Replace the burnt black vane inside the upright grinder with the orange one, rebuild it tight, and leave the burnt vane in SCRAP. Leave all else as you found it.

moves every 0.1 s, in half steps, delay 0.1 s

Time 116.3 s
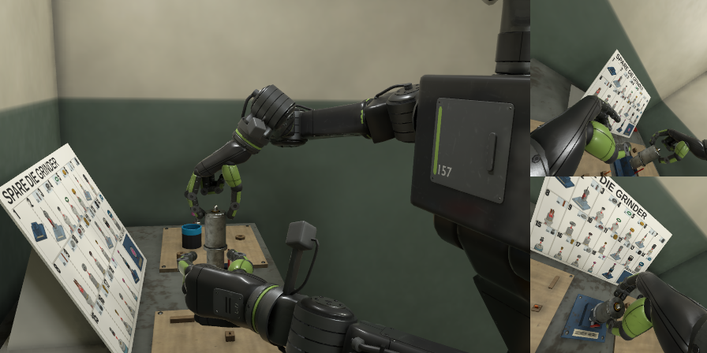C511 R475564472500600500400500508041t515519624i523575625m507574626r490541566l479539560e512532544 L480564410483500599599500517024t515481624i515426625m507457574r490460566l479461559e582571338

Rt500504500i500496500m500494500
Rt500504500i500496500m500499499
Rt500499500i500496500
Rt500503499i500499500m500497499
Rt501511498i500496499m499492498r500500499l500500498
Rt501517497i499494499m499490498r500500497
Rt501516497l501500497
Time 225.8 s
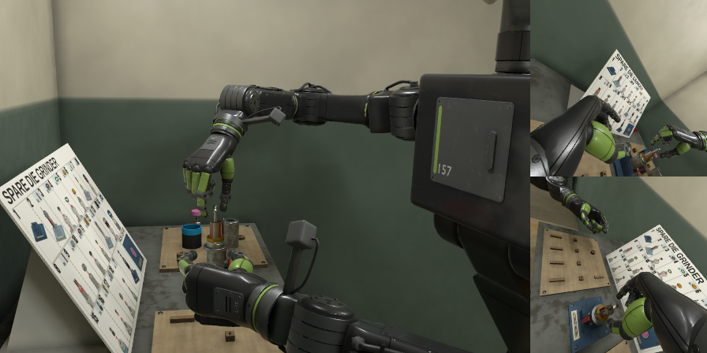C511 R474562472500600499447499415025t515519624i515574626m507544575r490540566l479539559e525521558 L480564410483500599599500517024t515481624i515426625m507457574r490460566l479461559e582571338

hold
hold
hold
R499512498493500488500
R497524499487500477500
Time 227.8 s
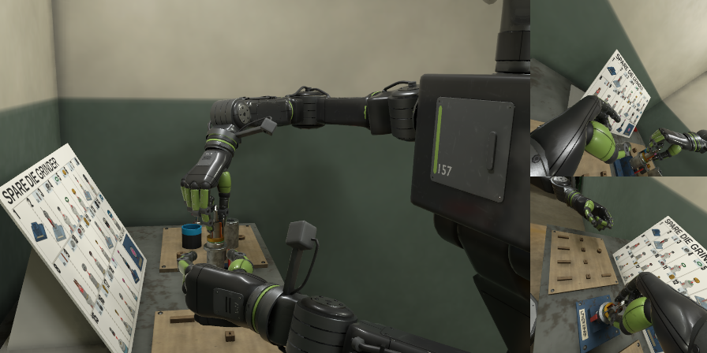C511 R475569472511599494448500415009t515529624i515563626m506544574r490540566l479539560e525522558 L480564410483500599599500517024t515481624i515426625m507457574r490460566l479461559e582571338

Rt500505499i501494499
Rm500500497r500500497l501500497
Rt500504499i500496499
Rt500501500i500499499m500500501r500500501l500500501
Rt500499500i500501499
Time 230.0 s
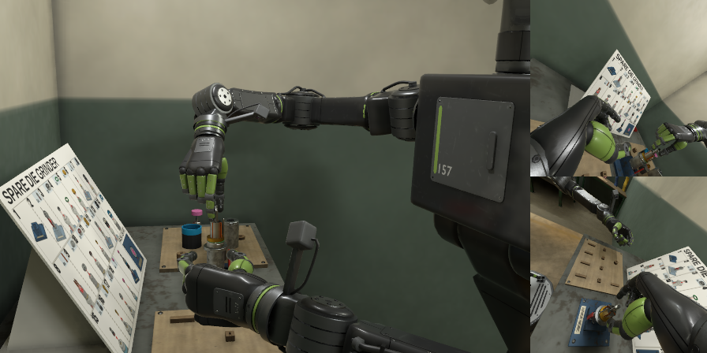C511 R475563472508600498493498400025t515519624i515575625m506544574r490540566l478539559e519523553 L480564410483500599599500517024t515481624i515426625m507457574r490460566l479461559e582571338

R504494499497410508500
R506496498499410507500
R504496499499410507500
R504496499499416507500e460496438
R504498499500448504500
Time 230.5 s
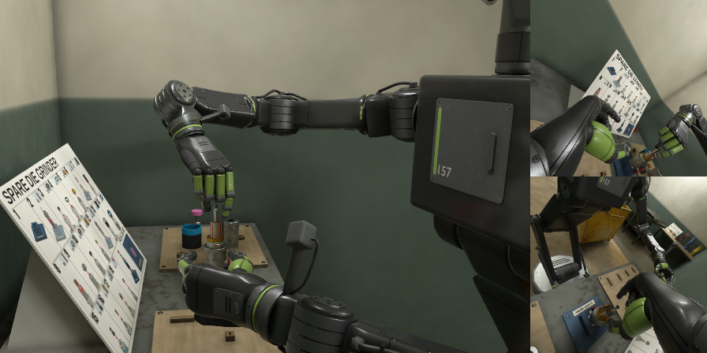C511 R475562472502600500571498430025t515519624i515575625m506544574r490540566l478539559e506525538 L480564410483500599599500517024t515481624i515426625m507457574r490460566l479461559e582571338

R502498499501482502500
R503498501
hold
hold
hold
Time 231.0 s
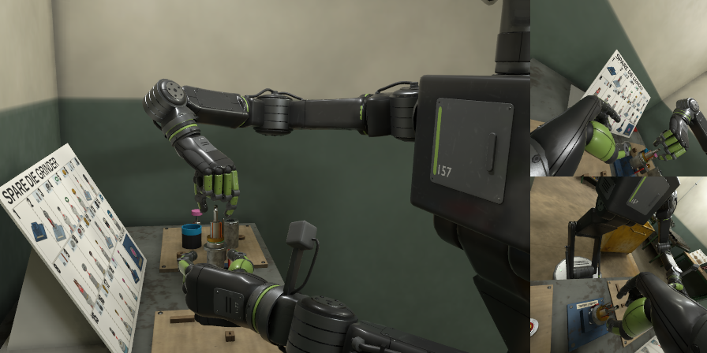C511 R475562472500600500586500448025t515519624i515575625m506544574r490540566l478539559e503524533 L480564410483500599599500517024t515481624i515426625m507457574r490460566l479461559e582571338

hold
R502500499
hold
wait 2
R502510499512500493500
R501522497522500489500
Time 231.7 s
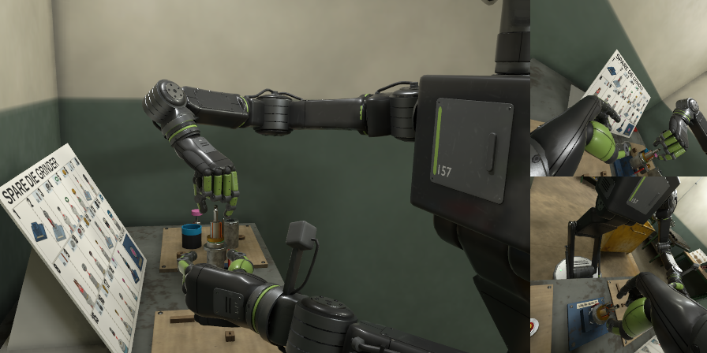C511 R475562472500600500586500448025t515519624i515575625m506544574r490540566l478539559e503524533 L480564410483500599599500517024t515481624i515426625m507457574r490460566l479461559e582571338

R501530497516500491500
R502530499
R503518501
hold
hold
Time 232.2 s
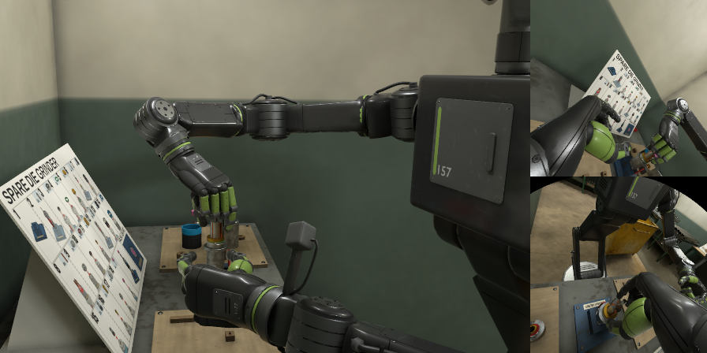C511 R475569472507599511585500448025t515519624i515575625m506544574r490540566l478539559e501527528 L480564410483500599599500517024t515481624i515426625m507457574r490460566l479461559e582571338

Rt500506500i500494500
hold
Rt500502500i500498500
Rt501505499i501495499m500500499r500500499l501500499
Rt500504500i500494500m500500501r499500500l501500500
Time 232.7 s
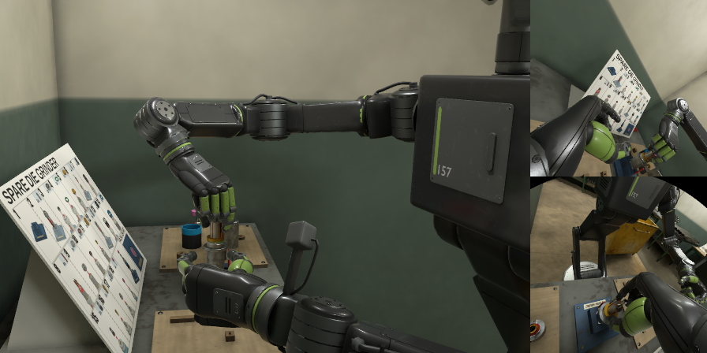C511 R475569472506599510585500448018t515524624i515570626m507544574r490540566l478539559e501527528 L480564410483500599599500517024t515481624i515426625m507457574r490460566l479461559e582571338

Rt500506500i500495500m500500501
Rt500503500i500496500r500500501
Rt500504500i501495500
Rt500504500
Rt500502500i500499500
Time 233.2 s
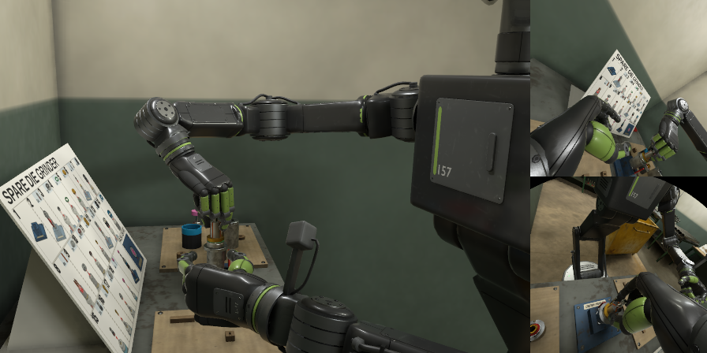C511 R475569472506599510585500448008t515530624i516563626m507544575r490540566l479539559e501527528 L480564410483500599599500517024t515481624i515426625m507457574r490460566l479461559e582571338

Rt500503499i500496499m500500498r500500499l500500499
Ri500495498m500500497r500500497l500500498
Rt500505499i501493499m500500497l500500497
Ri501494499m500500497r500500497
Rt500504499i500496499
Rt500501499i500499499m500500501r500500501l500500501
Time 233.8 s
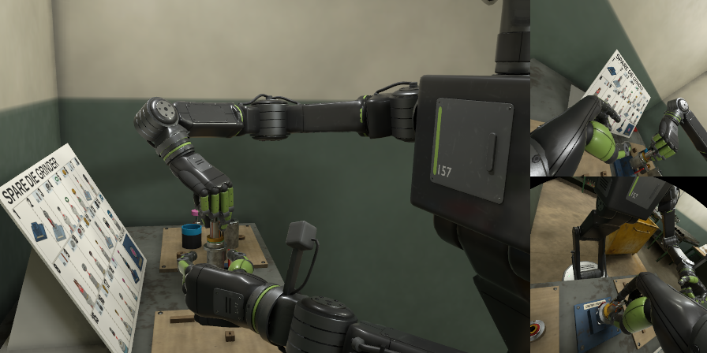C511 R475569472506599510585500448008t515530625i515562626m507544570r490540562l479539556e501527528 L480564410483500599599500517024t515481624i515426625m507457574r490460566l479461559e582571338

Rt500499500i500501500
Rt500497500i500503500
Rt500495500i500505500
Rt500490500i500512499m500500501r500500501l500500501
Rt500492500i500510500m500500502r500500502
Ri500506500l501500501
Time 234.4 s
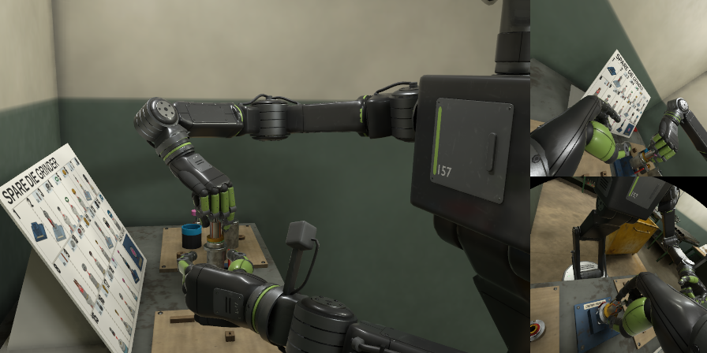C511 R475569472506599510585500448020t515522624i515571625m507544573r490540564l478539558e501527528 L480564410483500599599500517024t515481624i515426625m507457574r490460566l479461559e582571338

Rl501500501
hold
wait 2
R504480499
R504464499501504502500
R502470499500530504500
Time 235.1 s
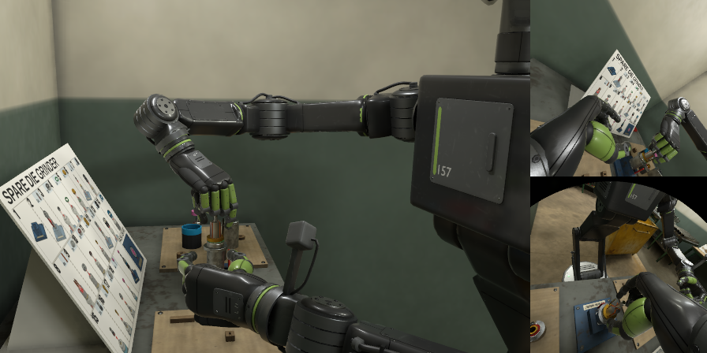C511 R475567472506599510585500448025t515519624i515574625m507544574r490540566l479539559e501526528 L480564410483500599599500517024t515481624i515426625m507457574r490460566l479461559e582571338

R503484501500562504500
R503490503499580507500e541494570
R503492503499586507500e549488575
R503494501499588507500e552488570
R502494499497590510500
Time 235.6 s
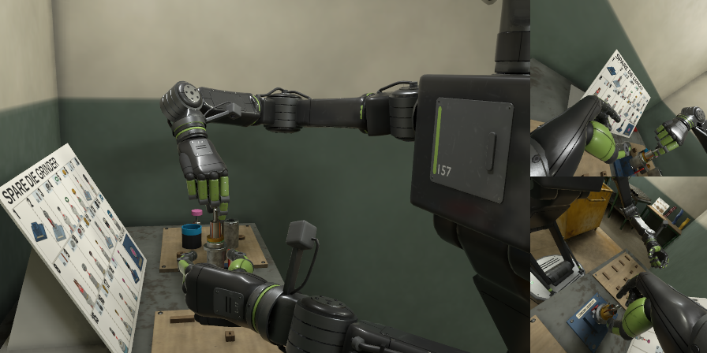C511 R475563472506600506537503407025t515519624i515574625m507544574r490540566l479539559e509524542 L480564410483500599599500517024t515481624i515426625m507457574r490460566l479461559e582571338

R504492499497588510500
R504492499499588509500
R504494499499586507500
R504494499497582508500
R504494499498552505500
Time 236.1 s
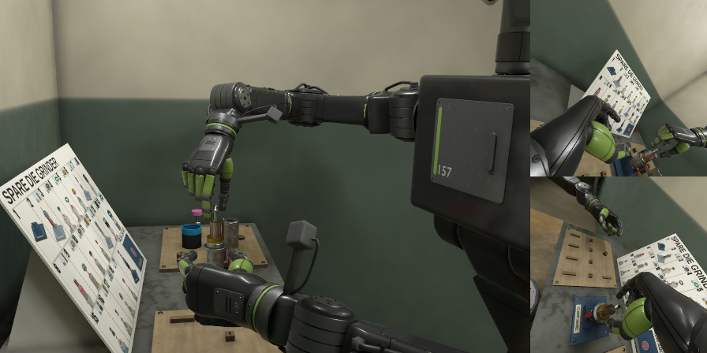C511 R475562472501600501456502410025t515519624i515574625m507544574r490540566l479539559e523521557 L480564410483500599599500517024t515481624i515426625m507457574r490460566l479461559e582571338

R503496497499518503500
R502498499500504500500
hold
hold
Rt500497501i500504501m499499504
Rt500489502i502514502m499503521
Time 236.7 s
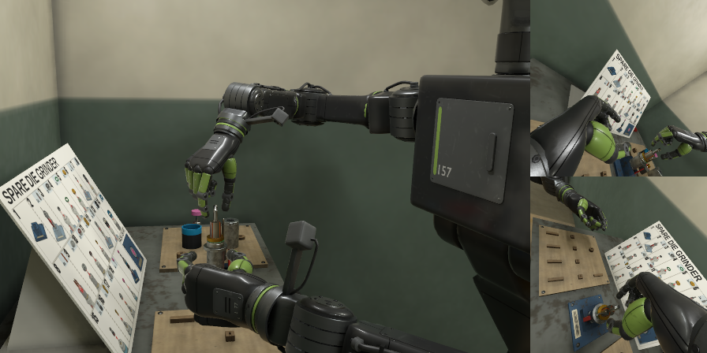C511 R475562472500600500442500419025t515519624i515574625m507544574r490540566l479539559e525521558 L480564410483500599599500517024t515481624i515426625m507457574r490460566l479461559e582571338

Rt500478500i505522500m498521540
Rt500474498i506524498m499554544
Rt500480497i506517497m499555527
Rm502540509
Rm502517500
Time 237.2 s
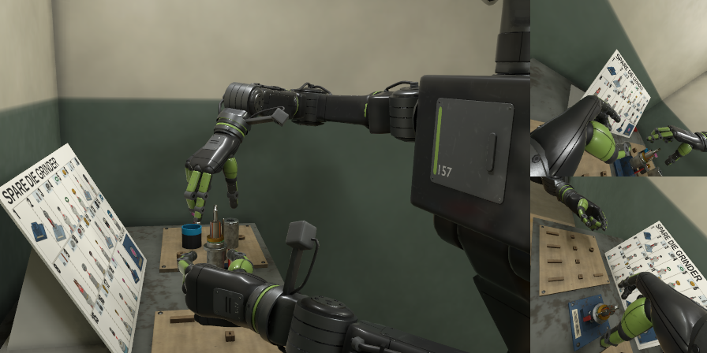C511 R475562472500600500442500419090t515491624i522604625m504590625r490540566l479539559e525521558 L480564410483500599599500517024t515481624i515426625m507457574r490460566l479461559e582571338

hold
R502494499
R503468501
R500442506t500504501i501497500m500495500
R500458537t500511501i501490500m500488500
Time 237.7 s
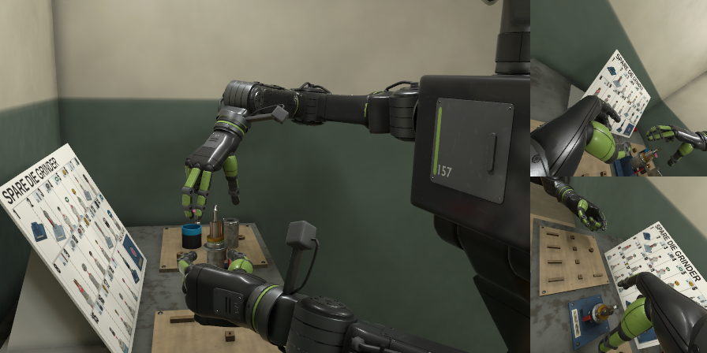C511 R475559472500600500442500419096t515488623i523603625m506606625r490540566l479539559e525520558 L480564410483500599599500517024t515481624i515426625m507457574r490460566l479461559e582571338

R500494569t500515501m500488500
R499516589t500513500i500494498m500488500
R497524596t500512500i500492499m500488500
R496530592t500506500i500488500m500488500
R496538581t500506500i500494500m500495500
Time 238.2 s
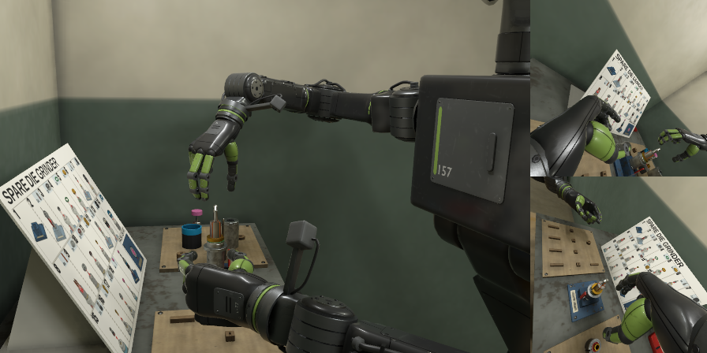C511 R474558491500600500442500419068t515506624i524590625m506589625r490540566l479539559e538519566 L480564410483500599599500517024t515481624i515426625m507457574r490460566l479461559e582571338

R498552559t500505500i500495500m500495500
R500568539
R501584519m500498500
R502588506m500499500
R504558500t500503500i500498500m500498500
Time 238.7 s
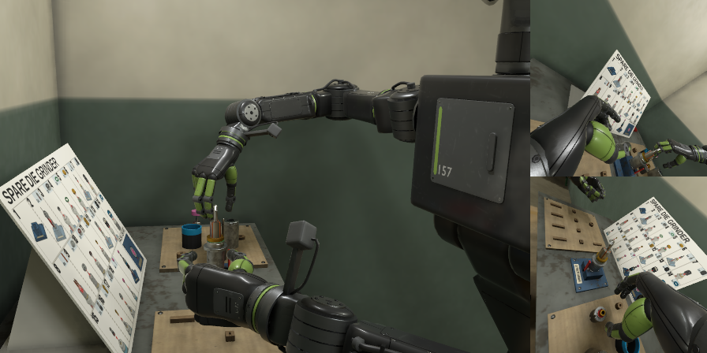C511 R473575506500600500442500419052t515513624i524580625m506580625r490540566l479539559e546518569 L480564410483500599599500517024t515481624i515426625m507457574r490460566l479461559e582571338

R504518499t500501500i500499500m500499500
R504500499
Rt500499500m500501500
hold
hold
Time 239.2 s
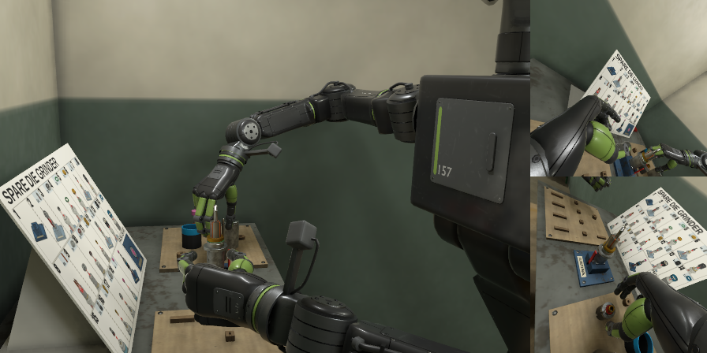C511 R473583506500600500442500419050t515514624i524579625m506579625r490540566l479539559e545518569 L480564410483500599599500517024t515481624i515426625m507457574r490460566l479461559e582571338

R504510499
R504524499
R504530499
R504528499
R504528499
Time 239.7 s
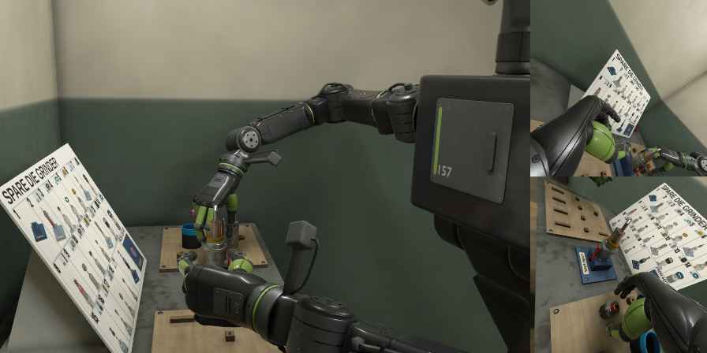C511 R473589506500600500442500419051t515514624i524579625m506580625r490540566l479539559e544519569 L480564410483500599599500517024t515481624i515426625m507457574r490460566l479461559e582571338

R502526499
R502514499
hold
hold
Rt500505500i500495500m500495500
hold
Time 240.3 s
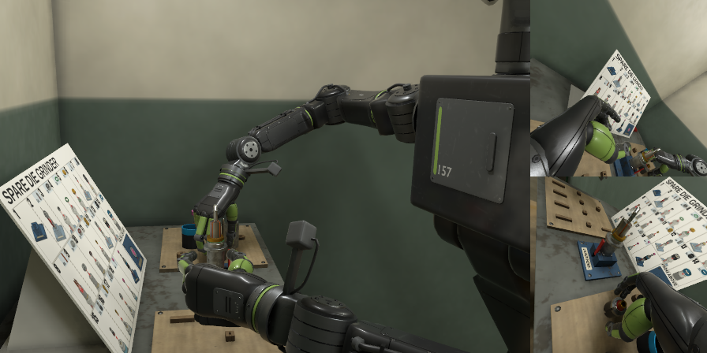C511 R473593506500600500442500419050t515514624i524579625m506580625r490540566l479539559e543520568 L480564410483500599599500517024t515481624i515426625m507457574r490460566l479461559e582571338

R502498499t500505500i500495500m500495500
Rt500504500i500495500m500495500
Rt500504500i500495500m500495500
Rt500504500i500495500m500495500
Rt500504500i500495500m500495500
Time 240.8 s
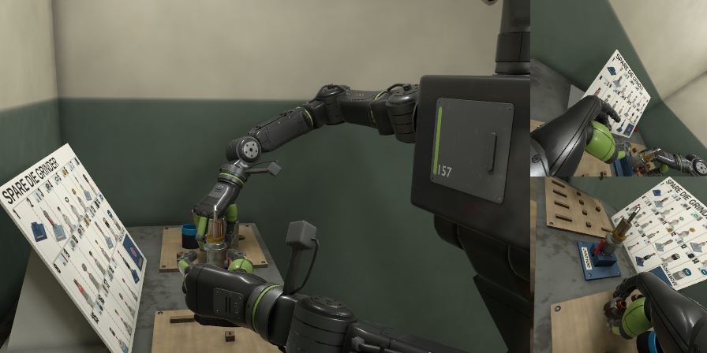C511 R473593506500600500442500419034t515521624i524570625m506571625r490540566l479539559e543520568 L480564410483500599599500517024t515481624i515426625m507457574r490460566l479461559e582571338

Rt500504500i500495500m500495500
Rt500504500i500495500m500495500
Rt500501500i500499500m500499500
Rt500506499i499498499m500498499
Rt501512497i499495498m500495497r500500497l500500498
Rt501515496i499493498m500493497
Rr500500497l501500497
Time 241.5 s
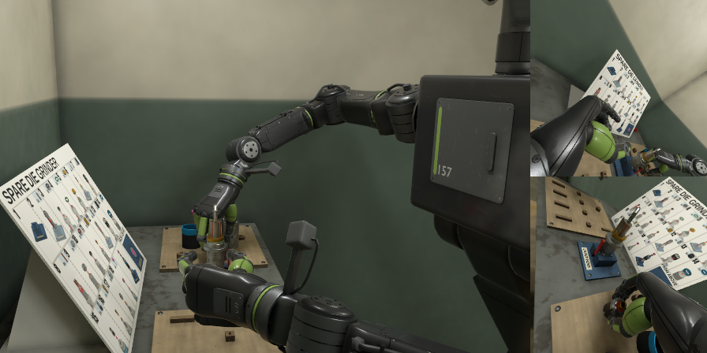C511 R473593506500600500442500419026t515525624i524566625m506567625r490540565l479539559e543520568 L480564410483500599599500517024t515481624i515426625m507457574r490460566l479461559e582571338

Rt501514497m500493498r500500497
Ri499493499r500500497l501501498
Rr500500497l500500498
hold
Ri499493498r500500497l500500498
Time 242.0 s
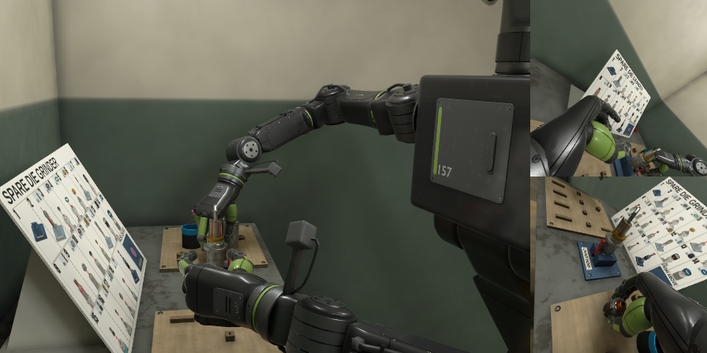C511 R473593506500600500442500419025t515525624i524566626m506566625r491540560l479539554e543520568 L480564410483500599599500517024t515481624i515426625m507457574r490460566l479461559e582571338

hold
hold
R504472499r499501499l500501499
R503444497
R501432497
R503434497r500501499l500501499
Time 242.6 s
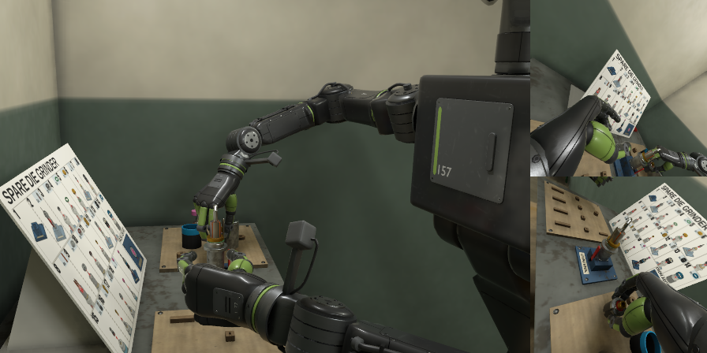C511 R473586506500600500442500419025t515525624i524565626m506566625r490540557l479540552e544519569 L480564410483500599599500517024t515481624i515426625m507457574r490460566l479461559e582571338

R501434493
R502434488
R503430486r500502499l500501499
R503428481
R504428477
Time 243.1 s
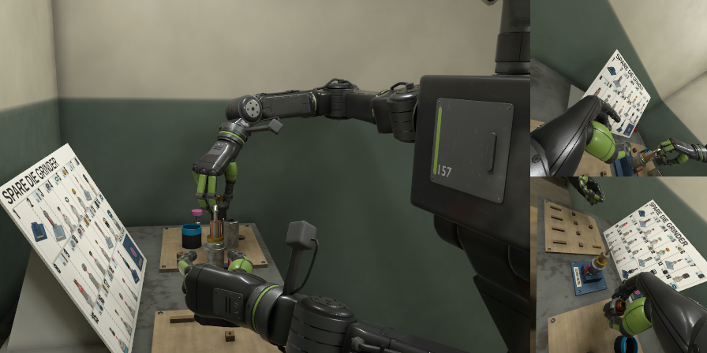C511 R473568504500600500442500419025t515525624i524565626m506566625r490542556l478542551e546517569 L480564410483500599599500517024t515481624i515426625m507457574r490460566l479461559e582571338

R502430473
R502440467
R504448462
R505458453
R506470446e462498481 Le500500500
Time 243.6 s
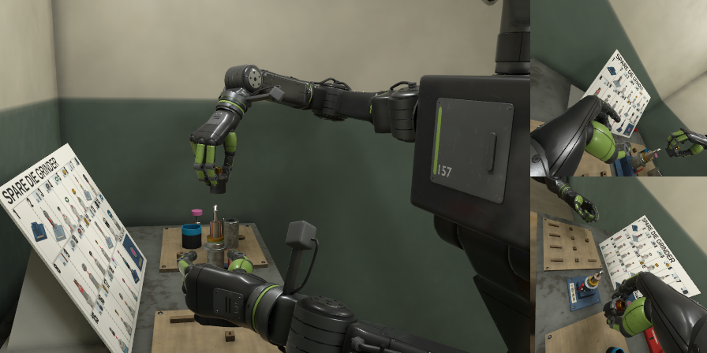C511 R474552495500600500442500419025t515525624i524565626m506566625r490543556l478542551e540518567 L480564410483500599599500517024t515481624i515426625m507457574r490460566l479461559e582571338

R505480438
R507488431
R508496428
R507498431
R505510453
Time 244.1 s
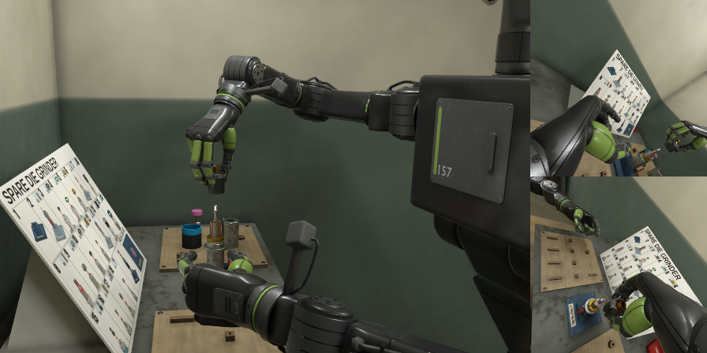C511 R475549477500600500442500419025t515525624i524565626m506566625r490543556l478542551e528518560 L480564410483500599599500517024t515481624i515426625m507457574r490460566l479461559e582571338

R506518476
R506512493
hold
hold
hold
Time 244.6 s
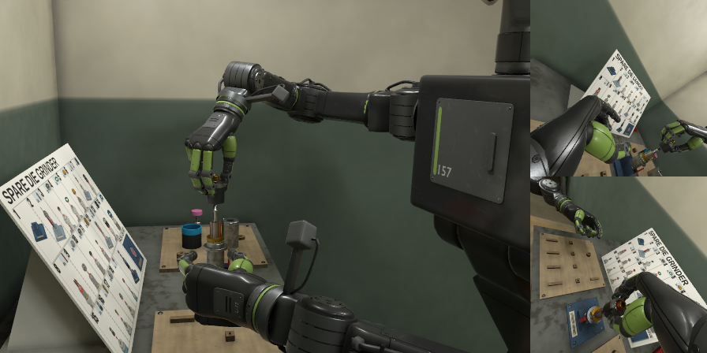C511 R475552473500600500442500419025t515525624i524565626m506566625r490543556l478542551e524519558 L480564410483500599599500517024t515481624i515426625m507457574r490460566l479461559e582571338

R501502497498504501500
R501508497496508500500
R504514499496508500500
R502522499
R502526499
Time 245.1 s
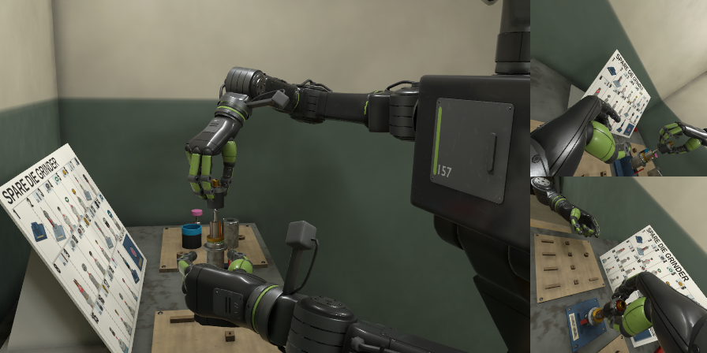C511 R475555472500600497438498421025t515525624i524565626m506566625r490543556l478542551e525519558 L480564410483500599599500517024t515481624i515426625m507457574r490460566l479461559e582571338

R504524499
R504512499
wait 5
R504496499
hold
hold
hold
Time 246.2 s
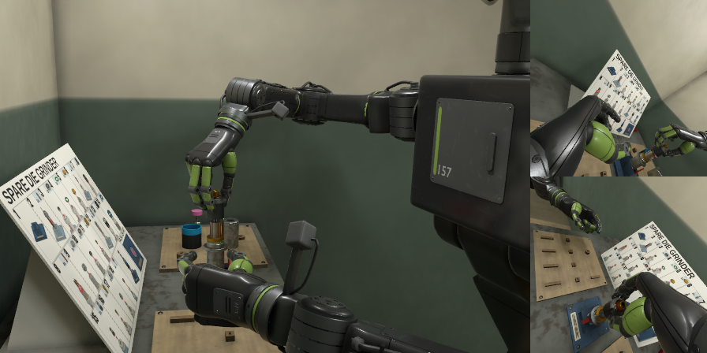C511 R475559472500600497438498421025t515525624i524565626m506566625r490543556l478542551e526520559 L480564410483500599599500517024t515481624i515426625m507457574r490460566l479461559e582571338

R501498497
R499500498499500498500t502515496
R502504499
R504504499
R504502499
R506498500
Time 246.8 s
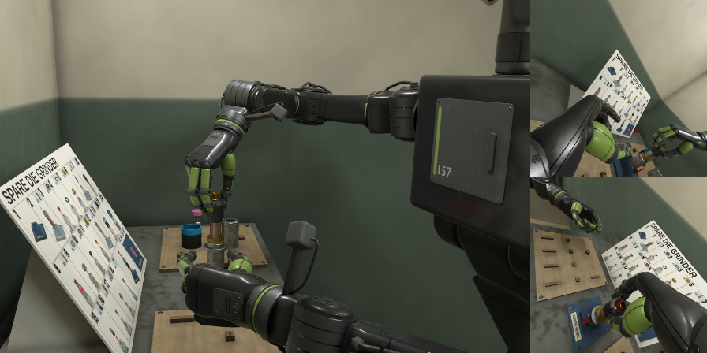C511 R475560472501600497438498421025t515526624i524566626m506566625r490543556l478542551e526520559 L480564410483500599599500517024t515481624i515426625m507457574r490460566l479461559e582571338

R506498500
R506498500
hold
R504498499
R504500499
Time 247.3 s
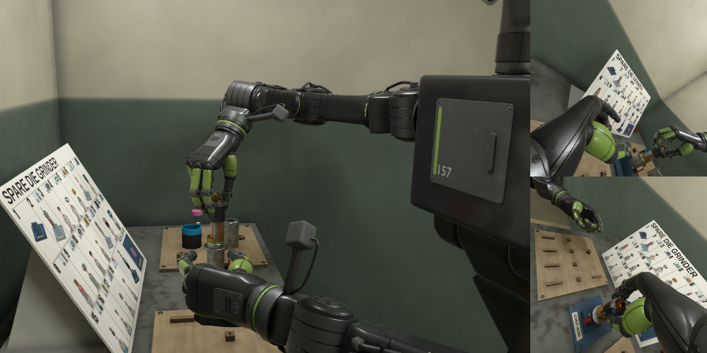C511 R475561472501600497438498421025t515526624i524566626m506566625r490543556l478542551e526521559 L480564410483500599599500517024t515481624i515426625m507457574r490460566l479461559e582571338

R504502499
R504502499
R502502499
hold
hold
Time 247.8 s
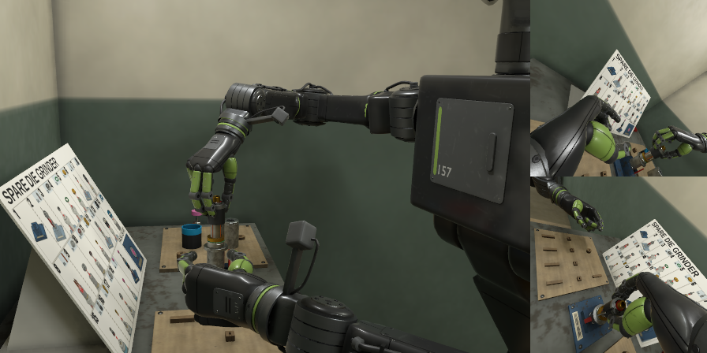C511 R475562472501600497438498421025t515526624i524566626m506566625r490543556l478542551e526521559 L480564410483500599599500517024t515481624i515426625m507457574r490460566l479461559e582571338

R504496499
hold
hold
R504500499
R502506499
R502508499
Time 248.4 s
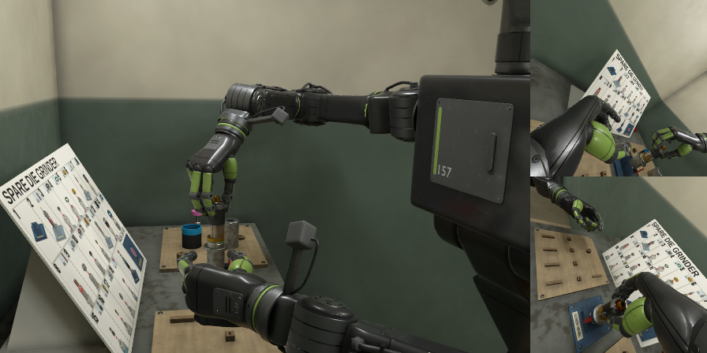C511 R475562472501600497438498421025t515526624i524566626m506566625r490543556l478542551e526521559 L480564410483500599599500517024t515481624i515426625m507457574r490460566l479461559e582571338

R502508499
R502508499
R502506499
R504506499
R504506499
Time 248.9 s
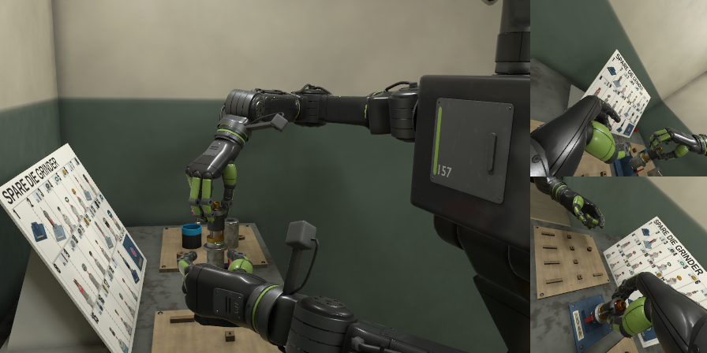C511 R475565472501600497438498421025t515526624i524566626m506566625r490543556l478542551e526521559 L480564410483500599599500517024t515481624i515426625m507457574r490460566l479461559e582571338

R504506499
R504508499
R504508499
R502506499
R502506499
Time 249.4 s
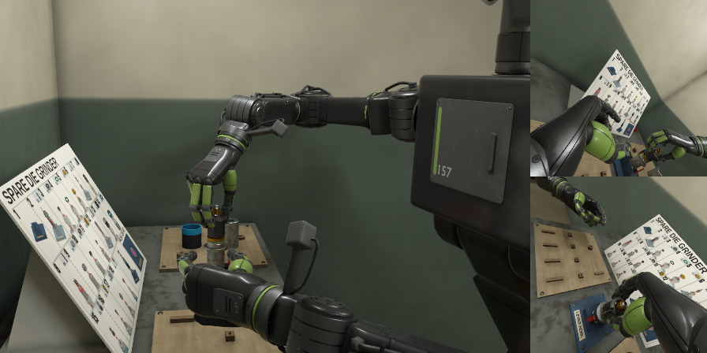C511 R475568472501600497438498421025t515526624i524566626m506566625r490543556l478542551e526522559 L480564410483500599599500517024t515481624i515426625m507457574r490460566l479461559e582571338

R504506499
Rt501514497i498492498
R502496499
R502496499
hold
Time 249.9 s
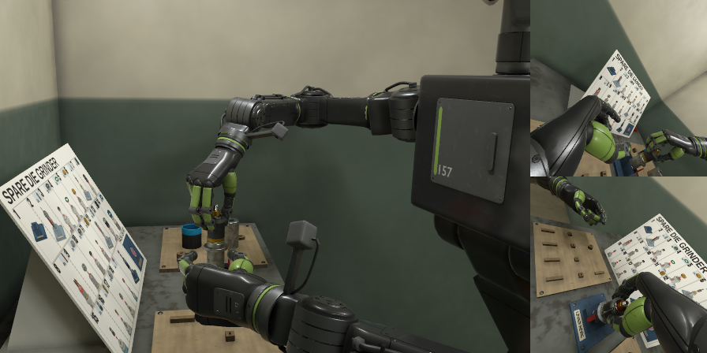C511 R475569472501600497438498421025t515526624i524566626m506566625r490543556l478542551e526522559 L480564410483500599599500517024t515481624i515426625m507457574r490460566l479461559e582571338

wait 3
R504498499t500507498i500496499m500497499
Rt500499500i500499500m500499500
Rt500498500i500502500m500502500
Rt500496500i499505500m500504500
Rt500491500i499512500m500511500r500499502l500499501
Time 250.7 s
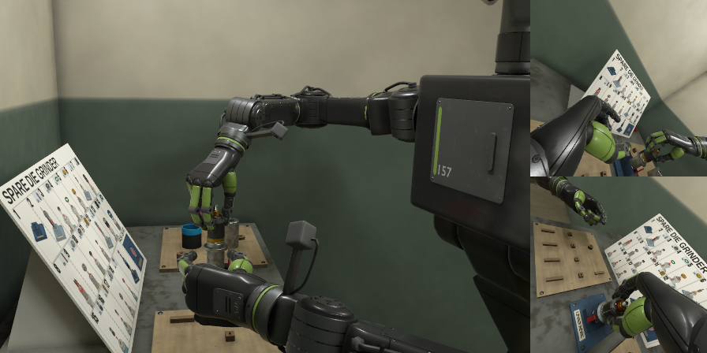C511 R475569472501600497438498421029t515523624i524567626m506568625r490543556l478542551e526522559 L480564410483500599599500517024t515481624i515426625m507457574r490460566l479461559e582571338

Ri500511500m500511500r500497503l501497503
R502496499t500495500i500506500m500507500r500498506l501498506
Rt500499500m500502500r500499504l501499503
Rr500500503l500500502
Rm500499500r500500502l500500502
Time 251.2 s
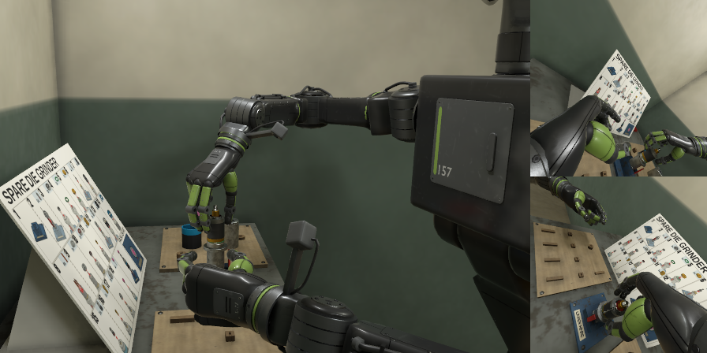C511 R475569472501600497438498421048t515515624i523578626m506579626r490540562l478540556e526522559 L480564410483500599599500517024t515481624i515426625m507457574r490460566l479461559e582571338

Rr500500502
Rr500500502
Rr500500502l500500502
Rr500500502
Rr500500502
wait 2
R504460499
R503426501t500495500i500505500m500506500
R503424512
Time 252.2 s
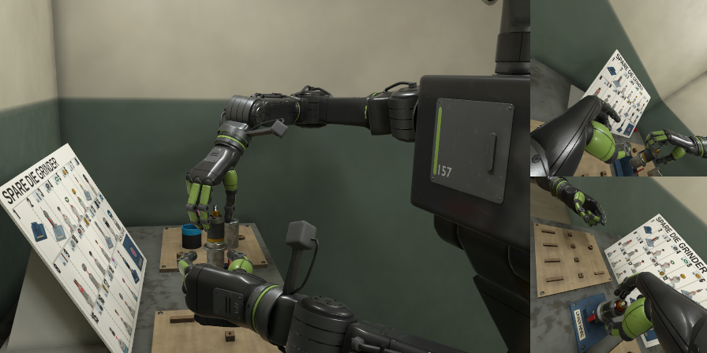C511 R475565472501600497438498421047t515516624i523578626m506578626r490540566l478540559e526522559 L480564410483500599599500517024t515481624i515426625m507457574r490460566l479461559e582571338

R503442529502498499500
R505474561
R506502590503498501500
R507516603
R507518603500498500500
